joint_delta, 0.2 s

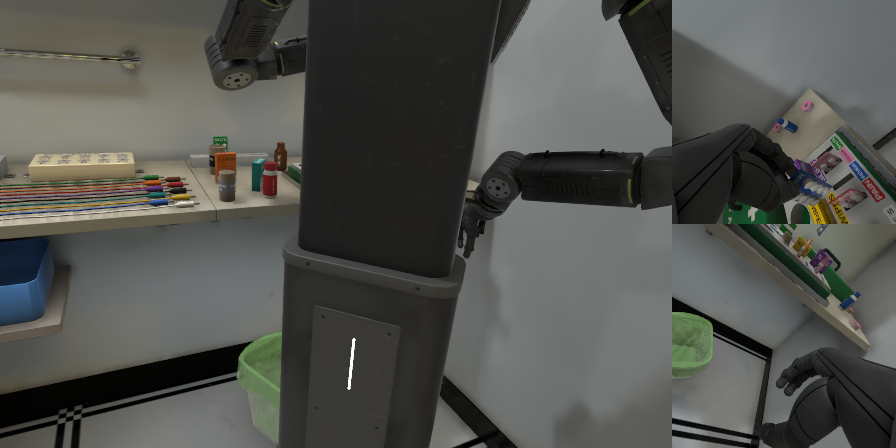R joints -11 42 -55 119 -15 -50 49, 259 -101 767, 0 0 -100, 91 42 0, 38, tips 13 14 104, 20 65 105, 6 65 105, -8 34 55, -18 33 50. L joints 33 46 -45 120 39 -71 13, 487 152 979, 10 13 -99, -79 62 0, 0, tips 13 -32 104, 20 -43 105, 5 -43 105, -9 -36 47, -18 -35 43. Torso joints 816. Base. Camera -613 -113 1107, 89 30 -35, 34 -94 7

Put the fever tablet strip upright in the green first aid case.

R500500500500499501500501t500500500i500500500m500500500r500500500l500500500 L507468442446488559453500t501489496i499505498m500505497r500500500l500500500
